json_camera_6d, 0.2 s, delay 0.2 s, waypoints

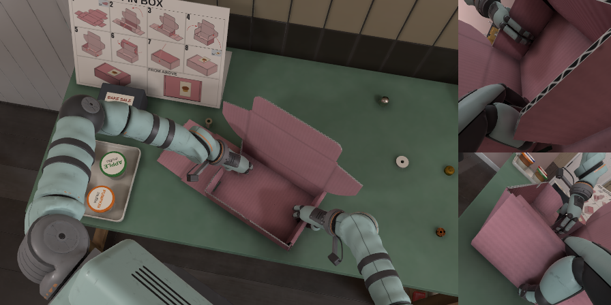R 193 180 1356, -8 30 95, -80 -59 12, 16, tips 13 26 104, 18 54 104, 4 55 104. L 27 43 1415, 7 15 99, -97 -23 11, 0, tips 14 -35 103, 17 -45 104, 5 -44 103. Base. Camera 1347, 0 -37 -93
{"right": {"position": [0.193, 0.180, 1.356], "rotation": [-0.596, 0.750, -0.287, -0.799, -0.588, 0.123], "gripper": 0.016, "thumb": [0.013, 0.026, 0.104], "index": [0.018, 0.054, 0.104], "middle": [0.004, 0.055, 0.104]}, "left": {"position": [0.027, 0.043, 1.415], "rotation": [-0.240, 0.962, -0.132, -0.968, -0.227, 0.107], "gripper": 0.000, "thumb": [0.014, -0.035, 0.103], "index": [0.017, -0.045, 0.104], "middle": [0.005, -0.044, 0.103]}, "base": [0.000, 0.000, 0.000]}

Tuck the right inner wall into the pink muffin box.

{"right": {"position": [0.193, 0.179, 1.354], "rotation": [-0.594, 0.748, -0.295, -0.801, -0.584, 0.131], "gripper": 0.000, "thumb": [0.016, 0.052, 0.094], "index": [0.017, 0.039, 0.099], "middle": [0.004, 0.047, 0.102]}, "left": {"position": [0.027, 0.046, 1.428], "rotation": [-0.244, 0.960, -0.137, -0.968, -0.232, 0.095], "gripper": 0.000, "thumb": [0.016, -0.052, 0.094], "index": [0.017, -0.033, 0.099], "middle": [0.004, -0.039, 0.101]}, "base": [0.000, 0.000, 0.000]}
